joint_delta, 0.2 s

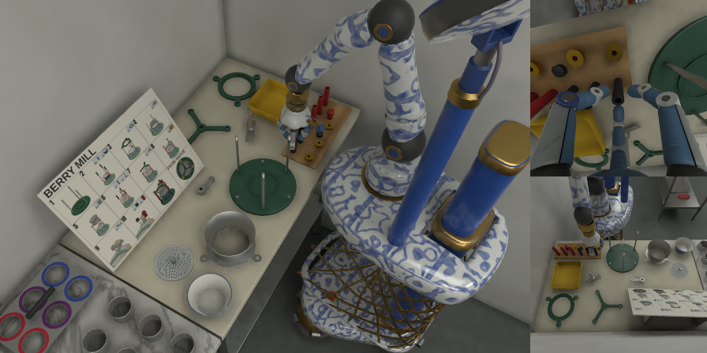R joints -4 13 7 135 -3 32 -48, 366 56 68, 0 0 -100, 48 88 0, 31, tips 0 -24 147, 20 12 147, -20 12 146. Torso joints 556. Base. Camera -193 838 1222, 38 -44 -82, -75 -66 1

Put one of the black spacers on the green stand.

R500500500500500500500491t500505500i495497500m504498500
